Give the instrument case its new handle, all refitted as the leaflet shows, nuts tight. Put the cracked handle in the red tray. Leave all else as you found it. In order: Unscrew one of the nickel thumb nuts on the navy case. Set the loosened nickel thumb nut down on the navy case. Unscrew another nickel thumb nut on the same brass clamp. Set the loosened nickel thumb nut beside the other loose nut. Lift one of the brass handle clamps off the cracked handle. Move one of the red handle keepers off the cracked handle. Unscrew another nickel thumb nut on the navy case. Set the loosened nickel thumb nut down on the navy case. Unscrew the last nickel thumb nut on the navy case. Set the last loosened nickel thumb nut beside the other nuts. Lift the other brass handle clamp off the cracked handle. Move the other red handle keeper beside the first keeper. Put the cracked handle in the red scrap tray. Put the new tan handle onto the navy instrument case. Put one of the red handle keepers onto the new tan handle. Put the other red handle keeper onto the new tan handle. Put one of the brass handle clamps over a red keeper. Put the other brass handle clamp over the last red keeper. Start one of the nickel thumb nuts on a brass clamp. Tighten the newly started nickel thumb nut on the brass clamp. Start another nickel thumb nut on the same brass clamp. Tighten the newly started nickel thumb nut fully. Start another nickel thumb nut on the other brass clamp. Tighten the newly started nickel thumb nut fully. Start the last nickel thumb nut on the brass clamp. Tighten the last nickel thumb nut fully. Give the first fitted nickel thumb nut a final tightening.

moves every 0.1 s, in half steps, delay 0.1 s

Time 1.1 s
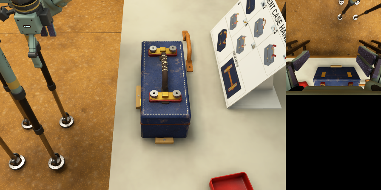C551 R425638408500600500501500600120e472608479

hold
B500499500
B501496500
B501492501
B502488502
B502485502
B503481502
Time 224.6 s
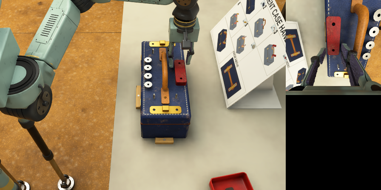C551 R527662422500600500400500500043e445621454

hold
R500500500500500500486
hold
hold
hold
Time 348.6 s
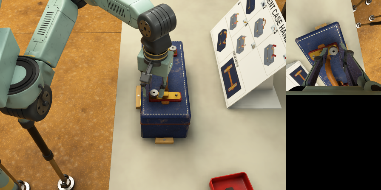C551 R505660389500600500404500528030e443616452

R499500502500388500500e498500501
R499500502500388500500e498500501
R500500500500390500500e498500499
R500500500500388500500e500500500
R500500500500390500500e504506501
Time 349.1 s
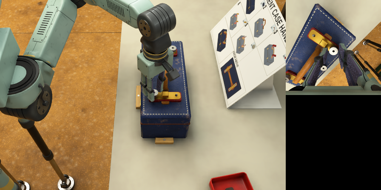C551 R505660389500600500427500432030e443615452

R500500500500390500500e498498499
R500500500500390500500e499496498
R498500499502388501500e502502501
R498500499500388500500e498498499
R500500500500390500500e496494499
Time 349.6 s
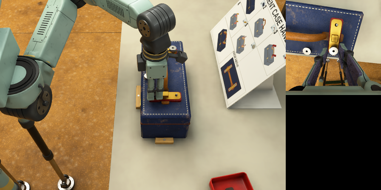C551 R505661389500600500520500402030e443616453

R499500502500388500500e502502501
R500500500500390500500e506508502
R501500498500392500500e499496498
R499500498500390500500e499496498
R498500499500388500500e491484495
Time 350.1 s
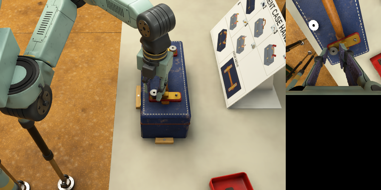C551 R505660389500600500594500467030e443615452

R500500500500392500500e495488496
R500500500500402500500e493486494
R500500500500418500487
R500500500500450500500
hold
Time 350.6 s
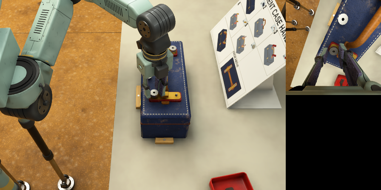C551 R505660389500600500586500551026e440611451

hold
hold
hold
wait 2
R500500500500532500500
R500500500500568500500
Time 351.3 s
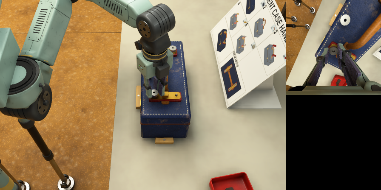C551 R505660389500600500585500553022e439609450

R500500500499592502500e530554519
R499500502500606500500
R499500502500612500500
R499500502500610500500e517532507
R500500500500610500500e510516503
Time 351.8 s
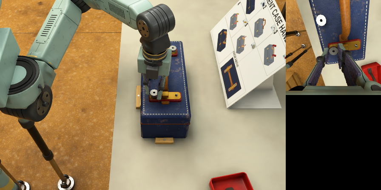C551 R505660389500600500596500473022e447622454

R500500500500610500500e504506501
R500500500500610500500e500500500
R500500500500612500500e498498499
R500500500500612500500e498498499
R500500500500612500500e501498498
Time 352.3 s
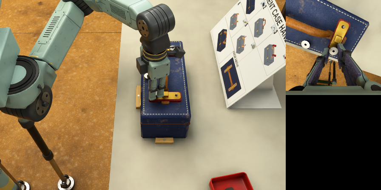C551 R505660389500600500527500404022e448624454

R500500500500612500500e504506499
R500500500500610500500e502502499
R500500500500610500500e499492498
R500500500500612500500e502500499
R500500500500614500500e502500499
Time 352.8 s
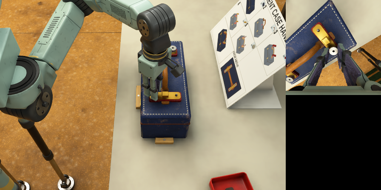C551 R505661389500600500432500426022e448624454

R500500500500612500500e504504499
R500502500500610500500e502500499
R500502500500610500500e497492497
R500502500500612500500e501498498
R500502500500610500500e504504499
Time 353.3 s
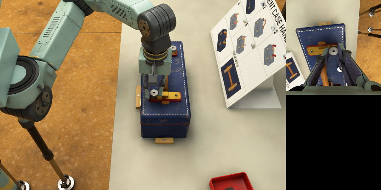C551 R505661389500600500402500521022e448624454

R500502500500610500500e502502501
R498502499500610500500e501498498
R498502499500612500500e498498499
R498502499500612500500e498498499
R498502499500612500500e504508501
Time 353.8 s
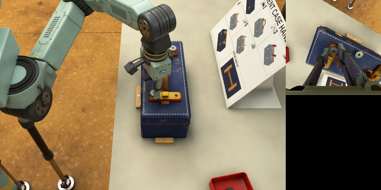C551 R505661388500600500467500594022e448624454

R498502499500610500500e506510502
R498502499500600500500e504508501
R498502499500582500510
R500502500500552500507
hold
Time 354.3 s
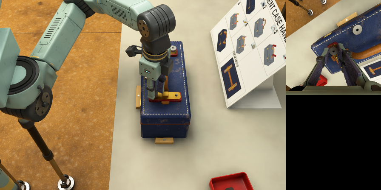C551 R505661388500600500556500583023e450627455

hold
R500500500500494500500
R500500500500466500500
R500500500500434500500e478462496
R500500500500408500500
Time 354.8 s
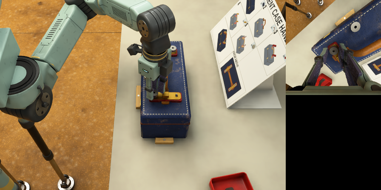C551 R505661388500600500555500584030e450627455

R500500500500394500500
R500500500500390500500e478462491
R500498500500390500500e485474493
R501498502498386499500e494492498
R502500501498388499500e501504502
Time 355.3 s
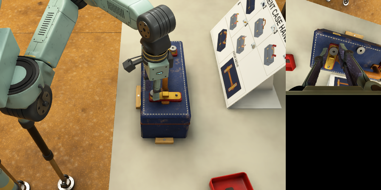C551 R505661388500600501465499594030e443616452

R500502500500390500500e498498499
R500500500500388500500e498498499
R499500502500386500500e499504502
R501500502500390500500e501504502
R500500500500390500500e500502500
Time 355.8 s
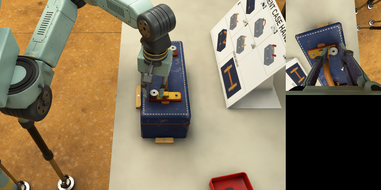C551 R505661389500600500401500517030e443616453

R500500500500388500500e500500500
R500500500500388500500e498498499
R500500500500388500500e498498499
R498500499500388500500e498500501
R500500500500388500500e498498501
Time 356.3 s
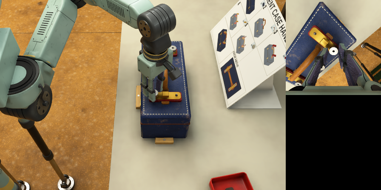C551 R505661389500600500434500425030e443616452

R499500502500390500500e500500500
R499500502500390500500e503508503
R500500500500388500500e498498499
R499500498500390500500e499494498
R498500499500388500500e502504501
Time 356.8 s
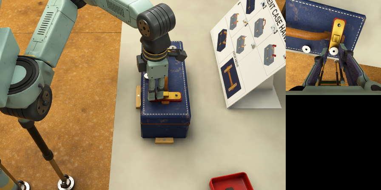C551 R505661389500600500530500405030e443616453

R500500500500388500500e501498498
R500500500500388500500e499494498
R500500500500388500500e502502501
R500500500500388500500e493488496
R501500498500392500500e490480493
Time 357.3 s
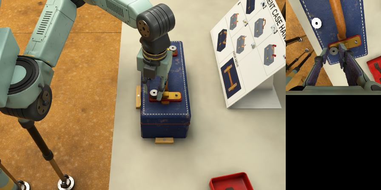C551 R505661389500600500597500477030e443615453

R499500498500402500500e493484494
R500500500500416500500
R499500502500450500500
hold
hold
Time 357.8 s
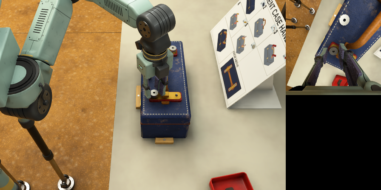C551 R505660389500600500585500552030e440610450

R500500500500500500488
hold
hold
hold
hold
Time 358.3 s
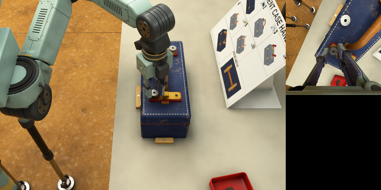C551 R505661389500600500585500553023e439609450

hold
hold
hold
R500500500499534502500
R500500500499570502500e525544516
R500500500500594500500
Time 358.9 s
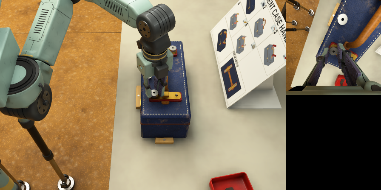C551 R505661389500600500592500539022e440611451

R500500500500604500500
R500500500500608500500
R500500500498610499500e519536508
R500500500498610501500e510518503
R500500500500612500500e504508501
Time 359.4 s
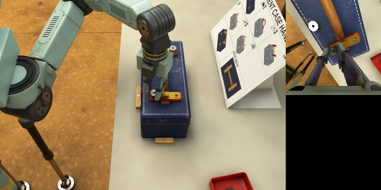C551 R505661389500600500584500445022e447623454

R498500499500610500500e496494499
R498500499500610500500e498498499
R498500499500612500500e502504501
R500500500500610500500e502502501
R500500500500610500500e500498500
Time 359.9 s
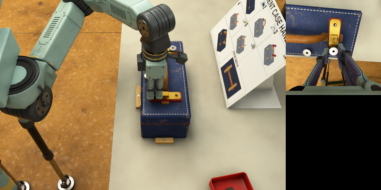C551 R505661389501600500497500400022e448624454

R500500500500612500500e498496499
R500500500500612500500e499496498
R500500500502612501500e504504499
R500500500502610501500e502502501
R500500500500610500500e496494499
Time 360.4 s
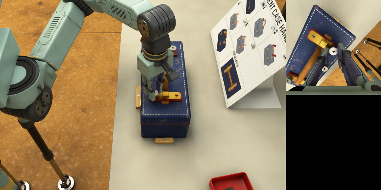C551 R505661389500600500413500451022e448624454

R500502500500612500500e500500500
R500502500500610500500e500500500
R500502500500610500500e504504499
R500502500500610500500e502502501
R500502500500610500500e496494499
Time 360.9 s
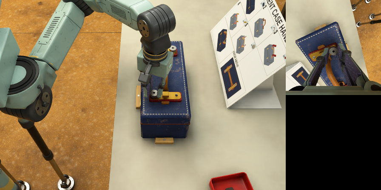C551 R505661388500600500413500550022e448624454

R500502500500610500500e501498498
R500502500500614500500e502504501
R500502500500614500500e502502501
R500502500500610500500e506508500
R500502500500610500500e504508501
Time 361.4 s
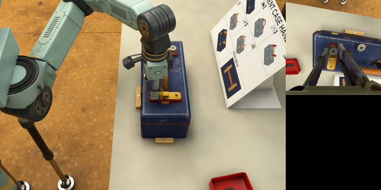C551 R505661388500600500497500600022e448624454

R500502500500600500500e504508501
R500502500500582500510
R500502500500548500507
R501502498500518500500
hold
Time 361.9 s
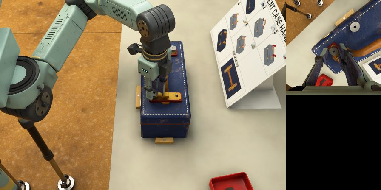C551 R505661389500600500562500579030e450628455

R500502500500496500500
R500502500500478500500
R500502500499454502500e484472497
R500502500499430502500
R500502500500412500500
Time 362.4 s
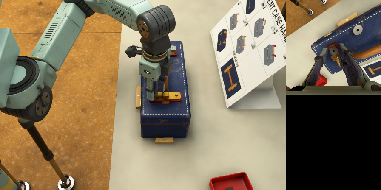C551 R505661388500600500543500590030e449625454

R500502500500404500500
R499502502498402499500
R502502501498402499500e485478495
R500502500500406500500e498498499
R500506500500422500500e505510504
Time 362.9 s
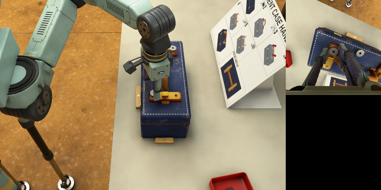C551 R505661388500600500458500591030e443615452

R500508500500446500488
R500504500500498500500
R500502500500546500500
R500500500500582500500
R498500499500600500500
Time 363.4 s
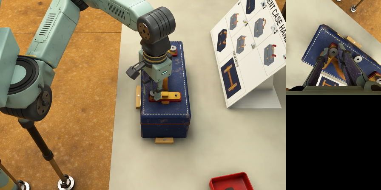C551 R505662388500600500451500587023e445619453

R498500499500594500500e513526504
R498500499500570500507e498498499
R498500499500514500500
R500500500499458502500
R502500501500418500500e476454491
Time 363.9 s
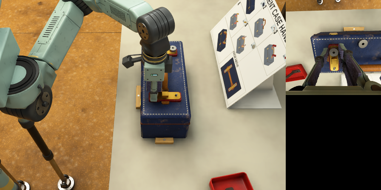C551 R505662388500600500499500600030e447624454

R502500501500400500500
R498500499500406500500e487478494
R500500500500428500488
R500500500500486500500
R500500500500544500500
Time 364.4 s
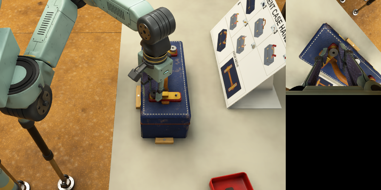C551 R505662388500600500433500574027e443616453

R500500500500584500500
R500500500500602500500
R498500499500594500494e517532507
R498500499500570500510e499502502
R500500500500516500507
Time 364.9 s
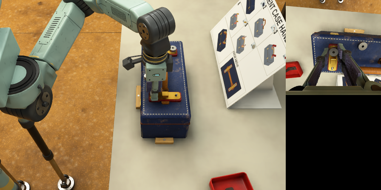C551 R505662388500600500500500600023e448625455

R500500500500458500500
R500500500500416500500e474454490
R500500500500400500500e478462491
R500498500498408499500e489484497
R502500501498428499488
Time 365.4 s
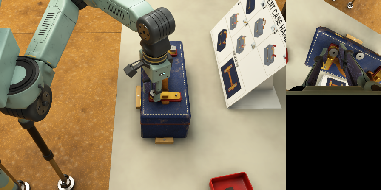C551 R505662388500600500450500587030e444617453

R500500500500484500500
R500500500500544500500
R498500499500584500500
R498500499500600500500
R498500499500594500494e515528505
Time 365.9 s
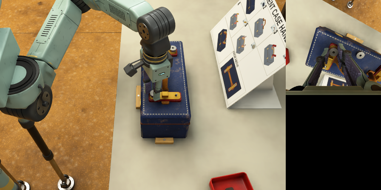C551 R505662388500600500468500595023e446621454

R500500500500576500500e502504501
R500500500500542500500
R500500500500516500500
hold
hold
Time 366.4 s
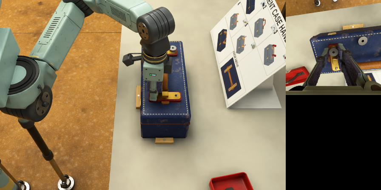C551 R505662388500600500514500599023e448625455

R500500500500470500510e491480495
R500500500500438500507
R500500500500414500500
R500500500500400500500e482464490
R500500500500408500500e489482497
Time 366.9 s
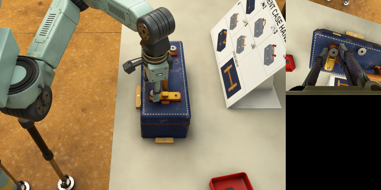C551 R505662388500600500466500594030e445619453

R502500501500428500488
R500500500500486500500
R500500500500544500500
R498500499498584499500
R498500499498600499500
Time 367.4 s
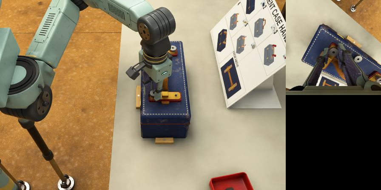C551 R505662388500600500451500587023e444618453

R498500499499594502494e515526505
R498500499499570502510e501496498
R498500499500516500507
R500500500500458500500
R502500501500416500500e474452490
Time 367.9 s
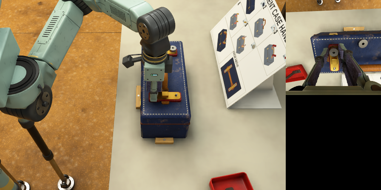C551 R505662388500600500499500600030e447623454

R502500501500400500500e480462490
R500498500500406500500e491482495
R500500500500428500488
R500500500500484500500
R498500499500544500500
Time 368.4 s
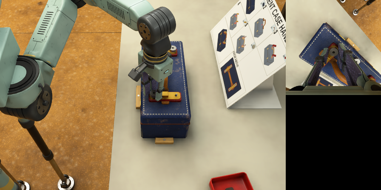C551 R505662388500600500432500574024e443615453

R500500500500584500500
R498500499500600500500
R498500499500594500494e515528505
R500500500500572500510e498498499
R500500500500514500507
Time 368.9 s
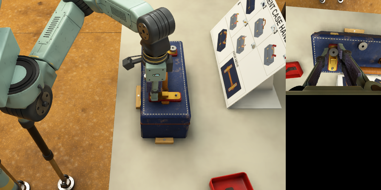C551 R505662388500600500501500600023e448624455

R500500500500456500500
R500500500500416500500e476456491
R500500500500400500500e480464492
R500498500500408500500e491484495
R502500501498430499488e500502500
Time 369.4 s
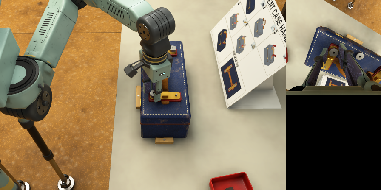C551 R505662388500600500449500586030e444617453

R500500500500486500500
R500500500500544500500
R500500500500584500500
R498500499500600500500e519536508
R498500499500592500494e508514502
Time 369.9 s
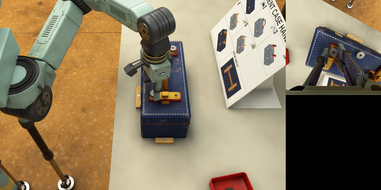C551 R505662388500600500468500595023e447622454

R498500499500572500510
R500500500500514500507
R500500500500456500500
R500500500500418500500e476454491
R500498500500400500500
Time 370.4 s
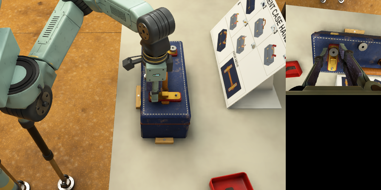C551 R505662388500600500485500599030e447624454

R502500501500406500500e481468492
R502500501498430499488e498498499
R500500500498486499500
R498500499500544500500
R498500499500582500500
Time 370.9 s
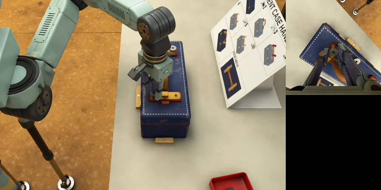C551 R505662388500600500439500579023e444618453

R498500499500600500500e527546506
R498500499500594500494e510516501
R498500499500570500510e502504501
R500500500500516500507
R500500500500458500500
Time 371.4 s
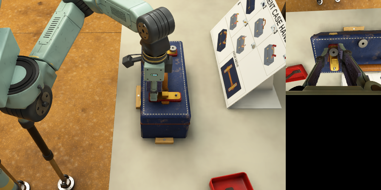C551 R505662388500600500507500600027e448625455

R500500500500418500500e476454491
R500498500500400500500
R502500501500404500500e482466490
R502500501500428500488e498496499
R500500500500486500500
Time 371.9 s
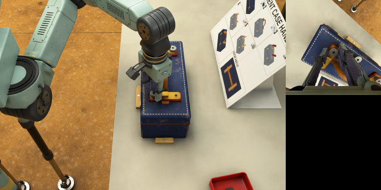C551 R505662388500600500438500578029e443616453

R500500500500544500500
R498500499500584500500
R498500499500600500500e525546507
R498500499499592502494e508514502
R500500500499572502510
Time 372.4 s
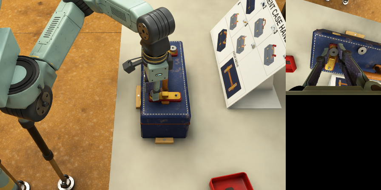C551 R505662388500600500486500599023e448625455

R500500500500514500507e494492500
R500500500500456500500
R500500500500418500500
R500500500500400500500
R500500500500408500500e487478496
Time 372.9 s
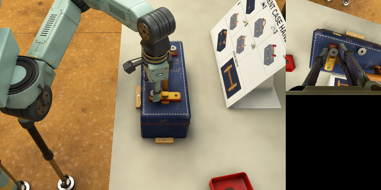C551 R505663388500600500466500594030e446620454

R500498500500430500488
R502500501498484499500
R500500500500542500500
R498500499500584500500
R498500499500600500500
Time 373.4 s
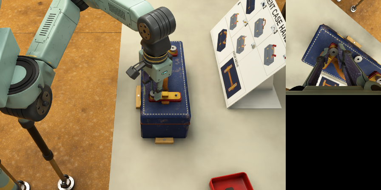C551 R505662388500600500451500587023e445619453

R498500499500596500494e511522503
R498500499500576500500e502504501
R500500500500544500500
hold
hold
